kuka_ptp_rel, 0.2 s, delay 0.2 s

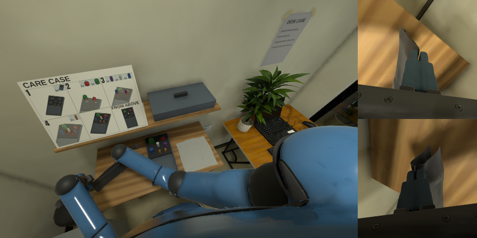R joints -46 28 69 -7 -74 -72, 522 206 140, 35 20 -92, -80 -44 -40, 3. L joints 27 -6 115 0 -91 -88, 420 391 140, 27 15 -95, 83 46 31, 3. Torso joints 803. Base. Camera 105 -24 905, 61 -20 -77, -32 -95 0

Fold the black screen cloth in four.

R: PTP_REL {A1 0.52, A2 2.80, A3 -6.05, A4 1.26, A5 7.94, A6 -8.97}
R: GRIP(5.4)
L: PTP_REL {A1 -4.89, A2 -1.86, A3 1.13, A4 -6.79, A5 0.79, A6 14.47}
L: GRIP(5.2)
